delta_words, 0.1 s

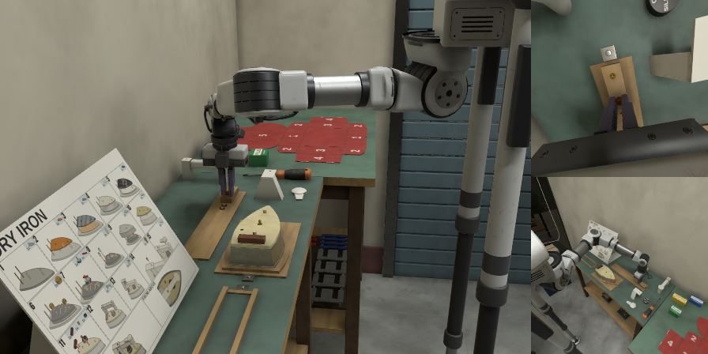R -117 563 1389, 0 100 0, 98 0 -18, 9. Base. Camera 1399, -1 36 93, 100 3 0

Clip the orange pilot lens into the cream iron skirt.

R up 10 near 2 close 9 B500500500
